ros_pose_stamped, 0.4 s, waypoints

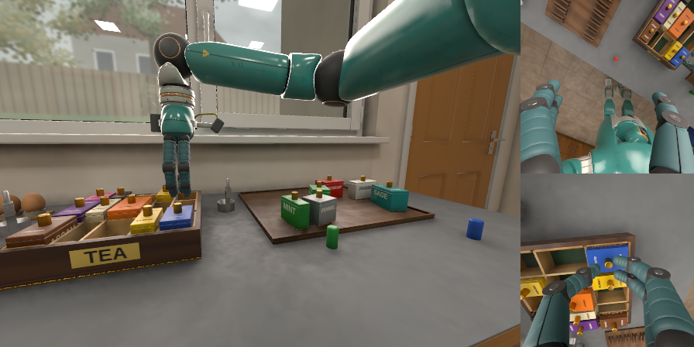R 526 -221 122, -4 4 -100, -85 52 6, 18, tips 0 -18 145, 12 17 147, -12 17 146. L 486 145 416, 0 0 -100, 0 -100 0, 126, tips 0 75 145, 12 -74 147, -12 -74 147. Base. Head -46 9. Camera 165 -66 206, 69 -71 -16, -72 -70 0
right_pose: {position: {x: 0.5264, y: -0.2213, z: 0.1222}, orientation: {x: 0.491, y: -0.871, z: -0.029, w: 0.008}}
right_gripper: {position: 0.0183}
right_thumb: {thumb_x: 0.0000, thumb_y: -0.0185, thumb_z: 0.1454}
right_index: {index_x: 0.0115, index_y: 0.0167, index_z: 0.1466}
right_middle: {middle_x: -0.0115, middle_y: 0.0171, middle_z: 0.1463}
left_pose: {position: {x: 0.4859, y: 0.1454, z: 0.4155}, orientation: {x: 1.000, y: 0.001, z: -0.001, w: 0.000}}
left_gripper: {position: 0.1261}
left_thumb: {thumb_x: 0.0000, thumb_y: 0.0751, thumb_z: 0.1454}
left_index: {index_x: 0.0115, index_y: -0.0741, index_z: 0.1465}
left_middle: {middle_x: -0.0115, middle_y: -0.0741, middle_z: 0.1465}
base: {forward: 0.0000, left: 0.0000, turn_left: 0.000}
head: {pan: -0.801, tilt: 0.161}

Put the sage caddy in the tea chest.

right_pose: {position: {x: 0.4604, y: -0.3619, z: 0.1386}, orientation: {x: 0.473, y: -0.881, z: -0.027, w: 0.010}}
right_gripper: {position: 0.0181}
right_thumb: {thumb_x: 0.0000, thumb_y: -0.0190, thumb_z: 0.1454}
right_index: {index_x: 0.0115, index_y: 0.0166, index_z: 0.1467}
right_middle: {middle_x: -0.0115, middle_y: 0.0169, middle_z: 0.1464}
left_pose: {position: {x: 0.4856, y: 0.1449, z: 0.4156}, orientation: {x: 1.000, y: 0.001, z: -0.001, w: 0.000}}
base: {forward: -0.0001, left: 0.0000, turn_left: 0.000}
